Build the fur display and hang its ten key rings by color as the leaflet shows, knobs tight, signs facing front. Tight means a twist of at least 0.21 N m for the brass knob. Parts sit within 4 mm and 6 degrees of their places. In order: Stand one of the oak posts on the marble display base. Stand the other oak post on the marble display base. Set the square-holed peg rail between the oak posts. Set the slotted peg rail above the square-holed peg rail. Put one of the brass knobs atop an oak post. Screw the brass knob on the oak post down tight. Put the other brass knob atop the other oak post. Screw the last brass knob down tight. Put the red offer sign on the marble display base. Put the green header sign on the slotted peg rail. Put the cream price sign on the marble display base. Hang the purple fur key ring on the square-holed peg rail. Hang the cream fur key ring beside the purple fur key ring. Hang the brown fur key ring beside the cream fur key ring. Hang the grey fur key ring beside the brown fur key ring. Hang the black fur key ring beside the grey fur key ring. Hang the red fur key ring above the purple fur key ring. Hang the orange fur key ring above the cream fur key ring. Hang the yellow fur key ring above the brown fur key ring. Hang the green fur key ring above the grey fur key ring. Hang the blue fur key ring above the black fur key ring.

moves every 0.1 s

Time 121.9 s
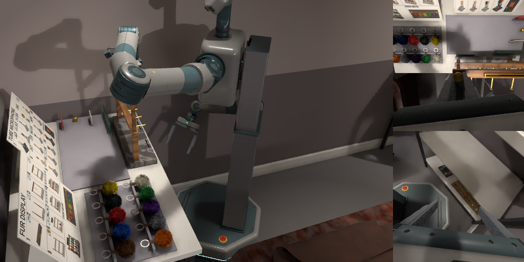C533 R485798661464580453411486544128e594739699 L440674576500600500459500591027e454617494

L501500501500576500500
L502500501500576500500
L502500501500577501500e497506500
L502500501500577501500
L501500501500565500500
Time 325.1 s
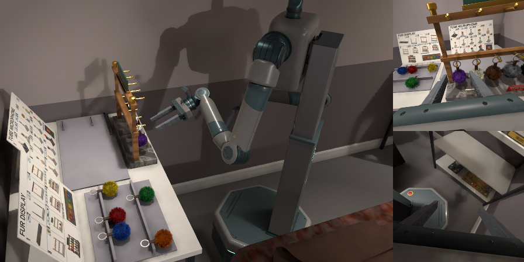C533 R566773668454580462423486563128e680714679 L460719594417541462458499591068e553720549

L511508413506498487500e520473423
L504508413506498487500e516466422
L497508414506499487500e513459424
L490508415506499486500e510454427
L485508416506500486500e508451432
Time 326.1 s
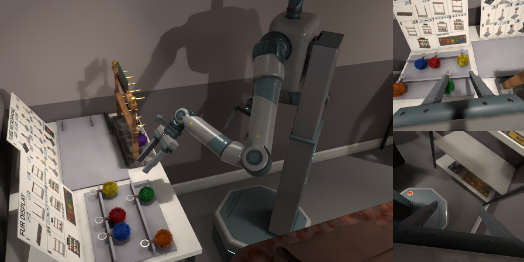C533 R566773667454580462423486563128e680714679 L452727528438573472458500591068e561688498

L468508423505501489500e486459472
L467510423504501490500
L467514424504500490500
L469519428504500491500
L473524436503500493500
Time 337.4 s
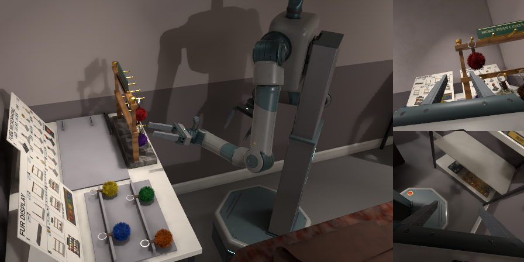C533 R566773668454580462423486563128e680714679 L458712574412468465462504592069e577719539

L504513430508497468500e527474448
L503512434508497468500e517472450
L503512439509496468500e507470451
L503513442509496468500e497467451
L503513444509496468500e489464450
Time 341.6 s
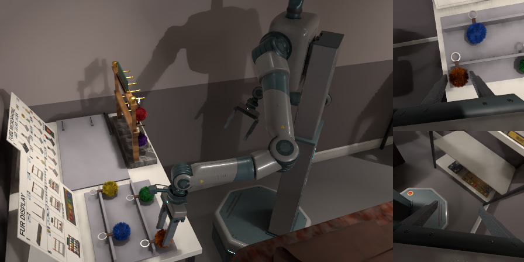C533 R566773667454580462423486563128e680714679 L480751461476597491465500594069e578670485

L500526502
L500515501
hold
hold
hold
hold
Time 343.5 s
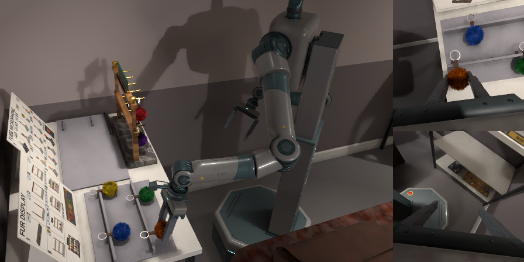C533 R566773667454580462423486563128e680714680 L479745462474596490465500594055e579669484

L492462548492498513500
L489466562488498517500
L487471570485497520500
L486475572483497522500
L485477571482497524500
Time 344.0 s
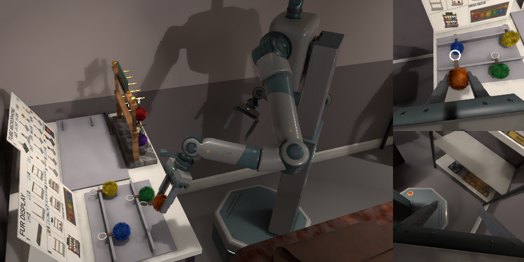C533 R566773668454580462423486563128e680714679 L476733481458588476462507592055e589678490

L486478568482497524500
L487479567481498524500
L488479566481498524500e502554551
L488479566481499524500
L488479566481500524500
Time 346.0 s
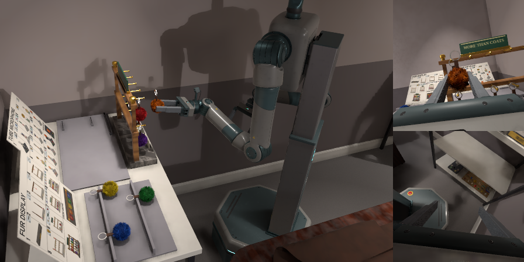C533 R566773668454580462423486563128e680714679 L458695605409479463462503592055e577727570

L465505536501503507500
L466504516
L473503504
hold
hold
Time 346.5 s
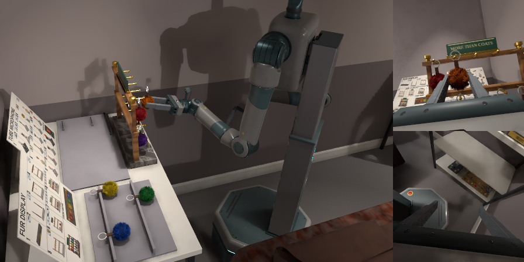C533 R566773668454580462423486563128e680714679 L446697613410474465464500593055e565727577

hold
L500499500
hold
hold
L501499499
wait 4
L502499498
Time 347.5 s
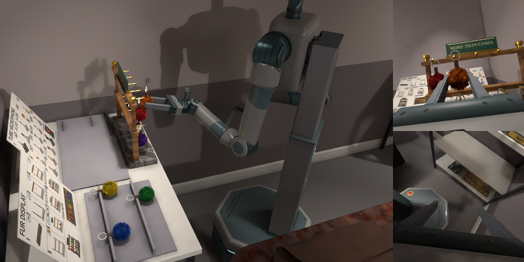C533 R566773668454580462423486563128e680714679 L445697613410474465464500593055e565727577

hold
hold
hold
hold
L494499496
L487499492
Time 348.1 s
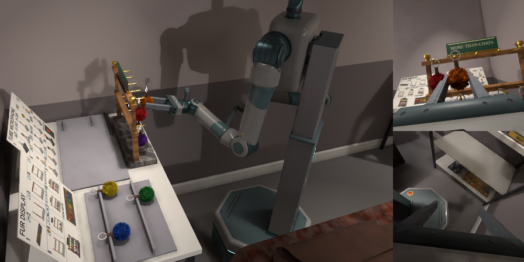C533 R566773668454580462423486563128e680714679 L445697613410474465464500593055e565727576

L479499487500500499500
L475500485
L475501485
L478503488
L485505493
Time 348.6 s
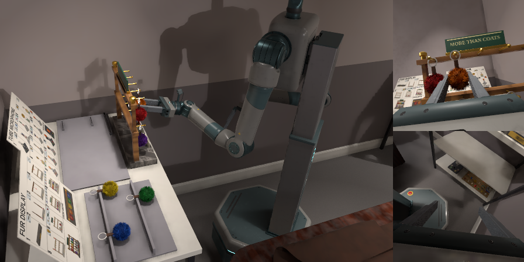C533 R566773668454580462423486563128e680714679 L436697608410475465464500593055e559726574

L491506495
L496505497
hold
hold
L501501500501499499500
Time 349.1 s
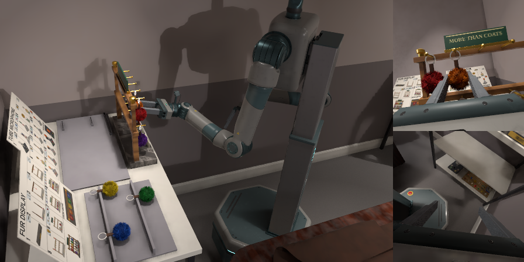C533 R566773668454580462423486563128e680714679 L434699606410474465464500593055e557725573

hold
hold
hold
L501501499500500500513
hold
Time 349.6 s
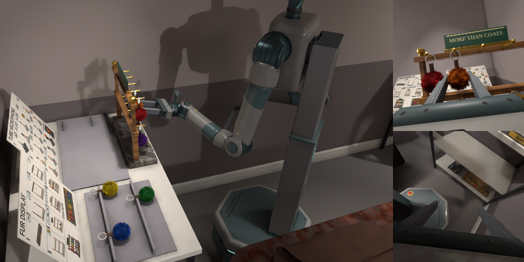C533 R566773668454580462423486563128e680714679 L434699607410475464463500593068e557726574

hold
hold
L503499500
L509501503
L518504506
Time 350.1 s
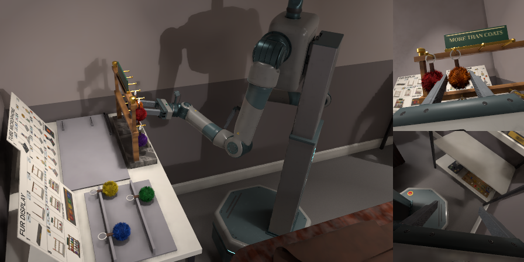C533 R566773668454580462423486563128e680714679 L434700607410475465463500593068e558726574

L532508512500500499500
L544514515
L545525514501501496500
L538538510503501494500
L524555507504501490500
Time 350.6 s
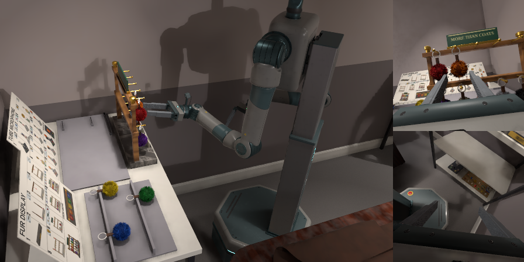C533 R566773668454580462423486563128e680714679 L448707612409479465464500593068e569727575

L512570506505500487500
L500572502505499486500
L491564499505499487500
L484545495504499490500
L480527493503499493500
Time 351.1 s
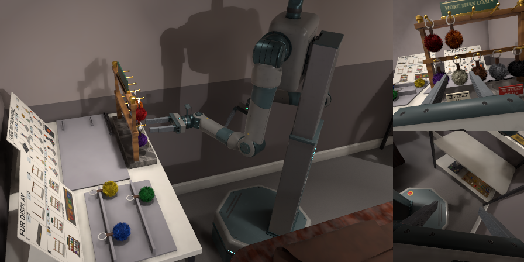C533 R566773668454580462423486563128e680714679 L449732613407496464464500593068e572727579

L484513493
hold
hold
hold
hold
hold
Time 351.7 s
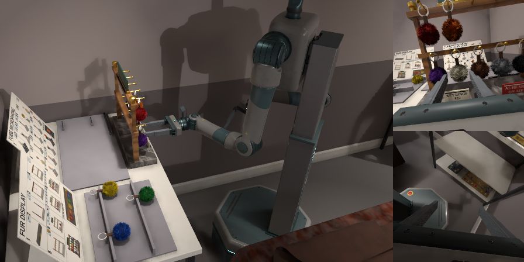C533 R566773668454580462423486563128e680714679 L444735611407499463463500593068e570727579

hold
L495499498
L489498495500501499500e489499495
L481498493
L477498491
L476498491
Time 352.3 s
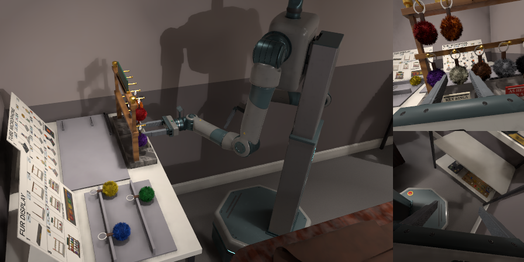C533 R566773668454580462423486563128e680714679 L440735609407500464464500593068e566727578

L479498492
L486498494
hold
hold
hold
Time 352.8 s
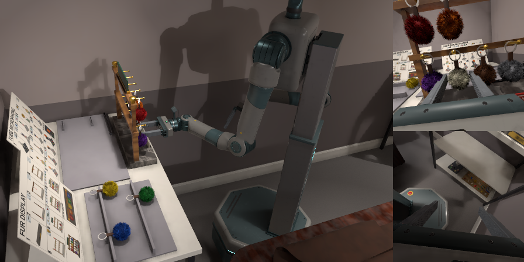C533 R566773668454580462423486563128e680714679 L434735607407500464464500593068e562726577

hold
L501499500500500500460
L501499500500500500460
L501499500500500500460
L501499500500500500490
L501499500500500500490
L501499499500500500490
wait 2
L501497499
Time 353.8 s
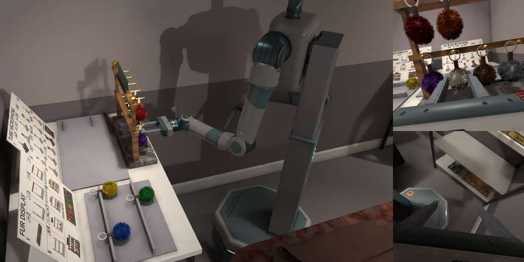C533 R566773668454580462423486563128e680714679 L434735607407501464464500593055e562726577

L500496499
L499496499
L499499499
L499501499
hold
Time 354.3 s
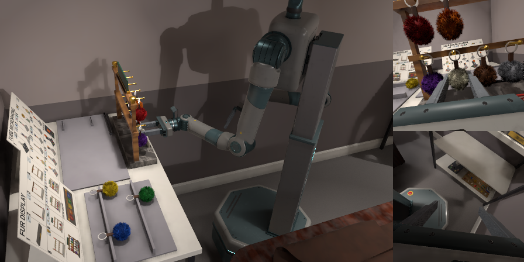C533 R566773668454580462423486563128e680714679 L433735607407501464464500593055e561726577

hold
hold
L501500500
L501501500
hold
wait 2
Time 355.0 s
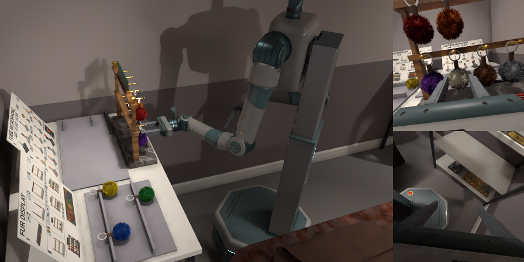C533 R566773668454580462423486563128e680714679 L433735607407500464464500593055e561726577

L501501500500500500514
hold
hold
L506499502
L514499504
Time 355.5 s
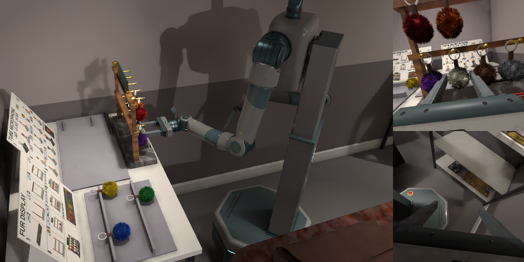C533 R566773668454580462423486563128e680714679 L434735607407500464464500593069e561726577

L527499509
L541499513
L551498509500501498500
L555496498501502496500
L555494479502504493500
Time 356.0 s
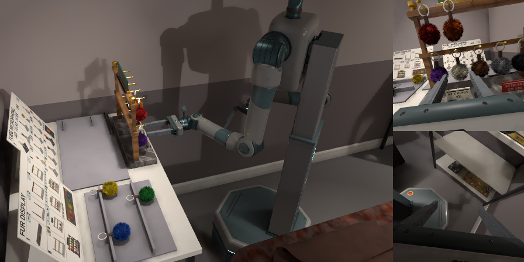C533 R566773668454580462423486563128e680714679 L448735610406502465465501594069e574727577

L553493459503506490500e555493444
L546493443503508488500e550486425
L538495434503510486500
L524498431502510485500
L510503433502510485500e508469411
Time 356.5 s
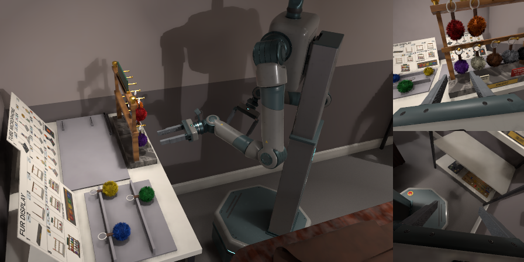C533 R566773668454580462423486563128e680714679 L466734590405520475475502597069e592722550

L493507436502508484500e486467416
L479509438502507482500e467465421
L466507439503504480500e449464428
L457504440503501477500e435461434
L451500441504497476500e425458443
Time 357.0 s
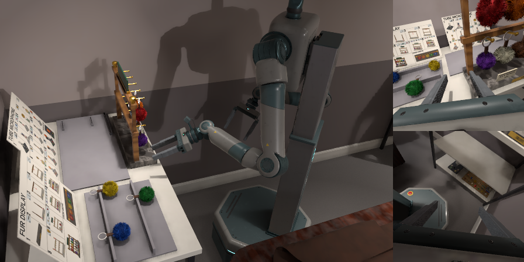C533 R566773668454580462423486563128e680714679 L460737567410540484484503599069e581708518

L448497441505494474500
L446494442507491473500
L445492442508489472500
L445492442508488473500
L445493443508489475500e427460491
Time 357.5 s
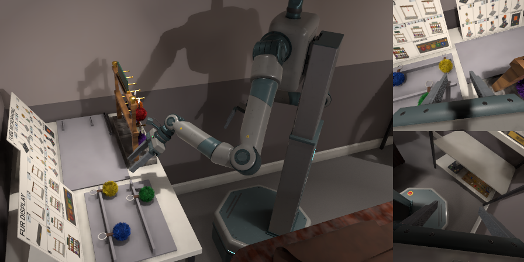C533 R566773667454580462423486563128e680714679 L437736541434572481474502597069e550692504

L450498448508490479500e438466497
L456504455507493484500
L467511466505495489500
L478516478
L488515488
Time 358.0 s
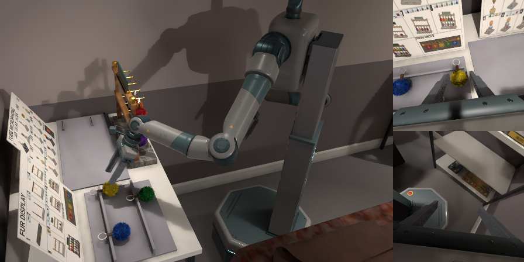C533 R566773668454580462423486563128e680714679 L420739524453586482465500594069e531683505

L496510495
hold
hold
hold
hold
hold
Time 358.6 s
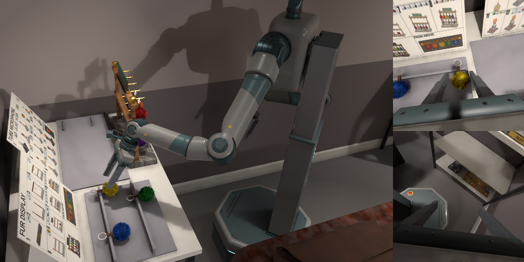C533 R566773668454580462423486563128e680714679 L418741522453587482465500594069e530683506

hold
hold
L501498501
hold
hold
L501498501
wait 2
L502507501
L502516502
L502528502
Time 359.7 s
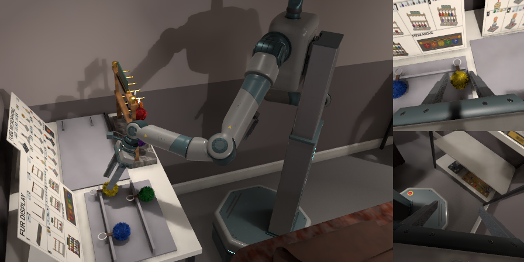C533 R566773668454580462423486563128e680714679 L418744523453587482465500594069e530684507

L502533502
L502532501
L501524500
L501514501
hold
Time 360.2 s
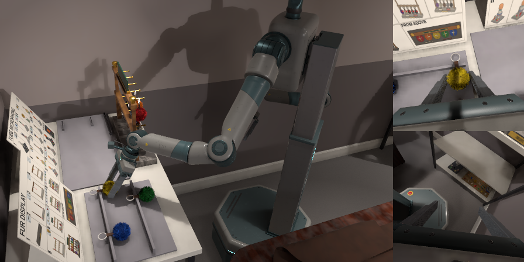C533 R566773668454580462423486563128e680714679 L419755523453587482465500594069e531689510

L501501501
hold
L501499500
hold
L501499500500500500460
L501498500500500500460
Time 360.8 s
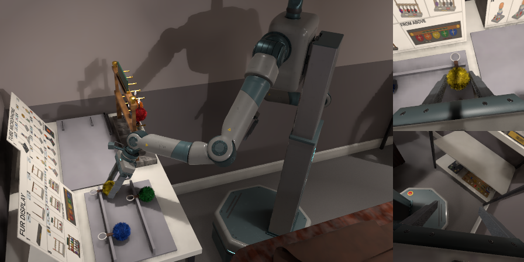C533 R566773668454580462423486563128e680714679 L419755523453587482465500594056e531689511

L501498501500500500460
L501498500500500500490
L501498500500500500490
L501498500500500500490
L501497500
L501491500
L501483501
L502473501
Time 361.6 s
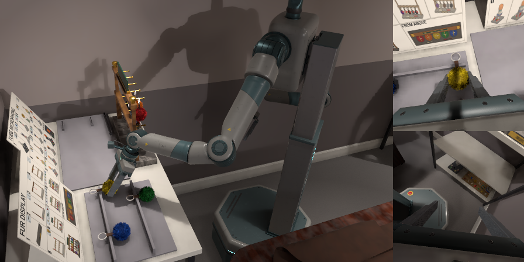C533 R566773668454580462423486563128e680714679 L418754523453587482465500594055e531689510

L503465502
L506462505
L512461510500500501500
L524464521498499504500
L535467532497499508500
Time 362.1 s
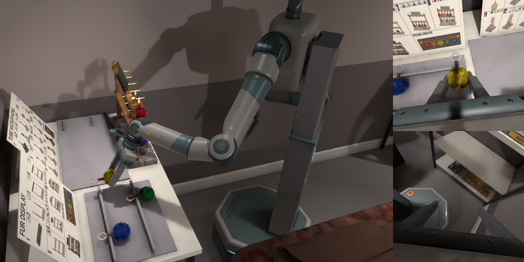C533 R566773668454580462423486563128e680714679 L421740526452586482465500594055e532685506

L545472542494498513500
L551477548492498518500e539524503
L553481550491497522500
L552484550490497524500
L550485549490497525500
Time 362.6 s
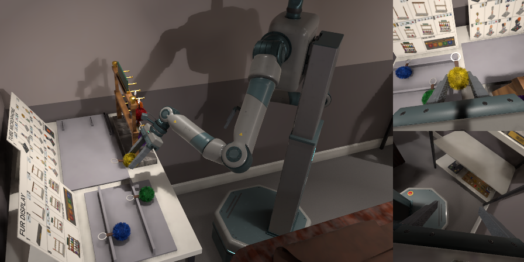C533 R566773668454580462423486563128e680714679 L438732541437573473462501593055e547694507

L548485549489497526500e544542533
L545485550489497527500e542541538
L543484552488498527500e540539543
L540483555488498527500e537537547
L537482559488499527500e532534550
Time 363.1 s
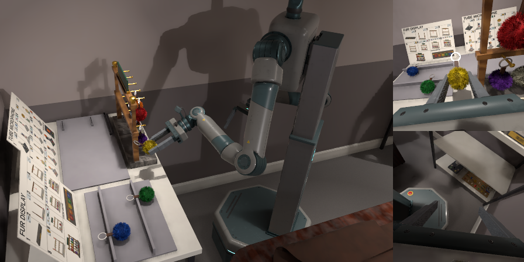C533 R566773668454580462423486563128e680714679 L456726562417540461458502591055e563710522

L532481562488500527500e524531551
L525480565489501526500e516528552
L516479567489502525500e504524553
L506478569490502524500e493520553
L495475572490503524500
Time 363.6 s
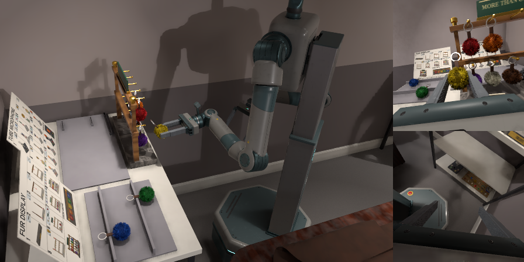C533 R566773668454580462423486563128e680714679 L465719587410503457457501590055e568720543

L486473574490504524500
L479470576490504524500
L475467577490505524500
L472463574491504522500
L469460567492504521500
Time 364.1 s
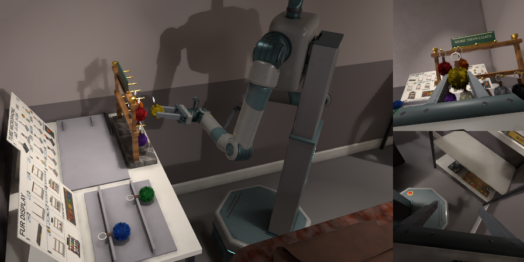C533 R566773668454580462423486563128e680714679 L457708616413468463461501592055e554724566

L464462553494503517500
L460468536495503514500e452487530
L462478519496502509500
L468487505
L479493499499501502500
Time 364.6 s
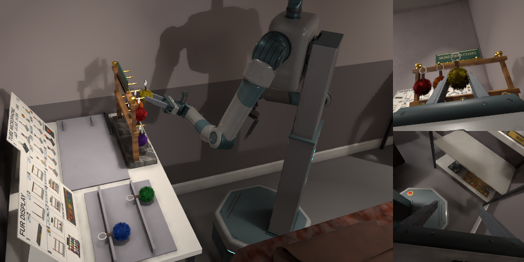C533 R566773668454580462423486563128e680714679 L442696630419450468463500593055e538720578

hold
hold
hold
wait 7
L501500499
hold
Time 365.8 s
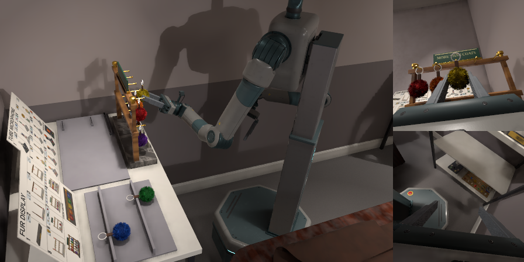C533 R566773668454580462423486563128e680714679 L439696630419450469464500593055e536719578

hold
hold
L494499496
L486500493
L477500489500499500500
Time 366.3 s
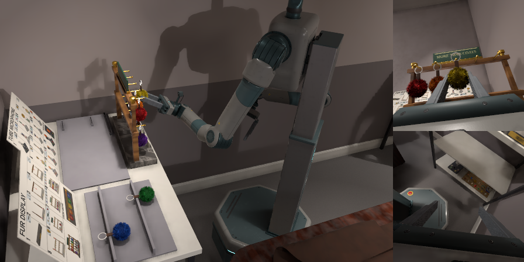C533 R566773668454580462423486563128e680714679 L437696629419450469464500593055e535719578

L473500488500499499500
L473501488
L477503490
L485506493
L491507496
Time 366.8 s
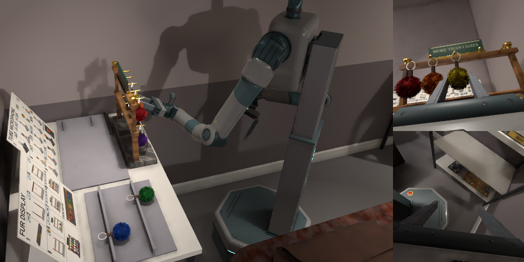C533 R566773668454580462423486563128e680714679 L428697625419450468463500593055e530717578

L496505498
hold
hold
hold
L501501499500500500513
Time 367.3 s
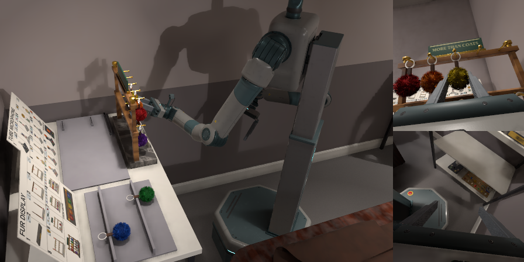C533 R566773668454580462423486563128e680714679 L427698624419450468463500593055e529717578

hold
hold
hold
L502499500
L508502503
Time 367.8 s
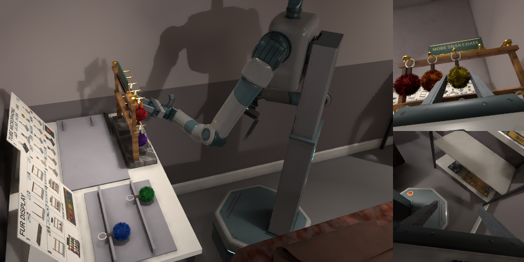C533 R566773668454580462423486563128e680714679 L427699624419450468463500593068e529717578

L515507505
L527515509500500499500
L536521509501500497500
L543525502502500494500
L545525490503499490500
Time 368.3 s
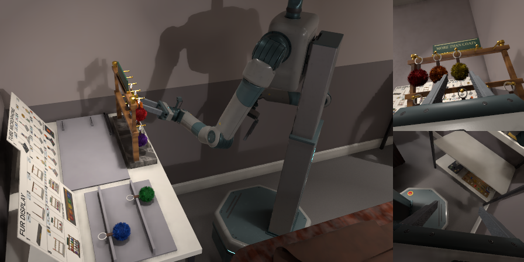C533 R566773668454580462423486563128e680714679 L438706627417454468463501593068e536720579

L546524471505497486500
L545522455507495481500
L543521440508494477500e551509454
L541519431509493473500e551505451
L536518425511492471500e547500450
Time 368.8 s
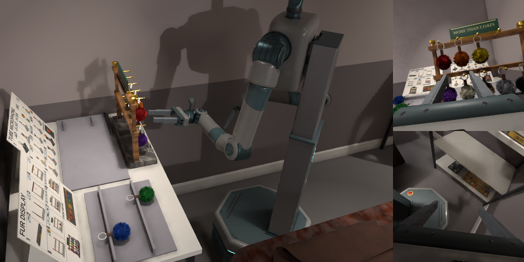C533 R566773668454580462423486563128e680714679 L455715607410483459458503590068e556724564

L529518422512492470500e541497453
L520517422513492470500e530493455
L510516423513494471500e518490455
L500515426513495472500e506486455
L492514430514497473500e495483453
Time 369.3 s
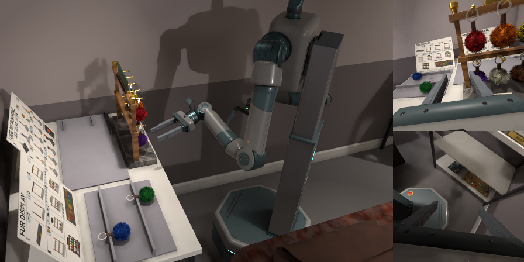C533 R566773668454580462423486563128e680714679 L461722577416527452452506587068e567721545

L487512432514499474500e488478451
L485511434514501475500e485474447
L487510435514503477500e487468443
L489509435514504477500
L494509434513505478500
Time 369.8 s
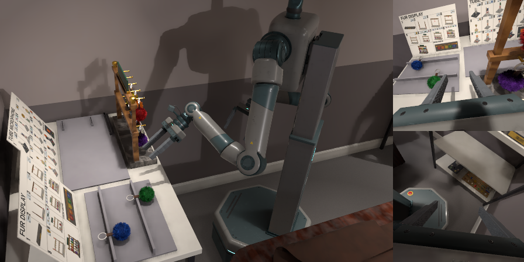C533 R566773668454580462423486563128e680714679 L456727550430561462456504589068e563711524

L498509432513506479500
L502511430512506480500
L505513430511506480500
L507518437510505483500e510458457
L507523447508504485500
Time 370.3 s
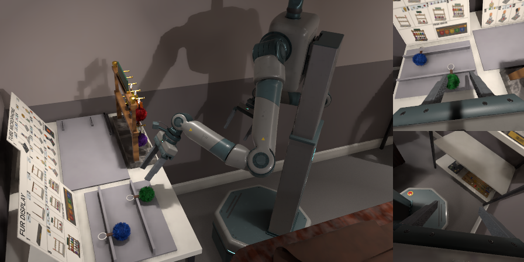C533 R566773667454580462423486563128e680714679 L456732526445581477463501593068e566693502

L505526463505502490500
L503524478503501494500
L502518490501500497500
hold
hold
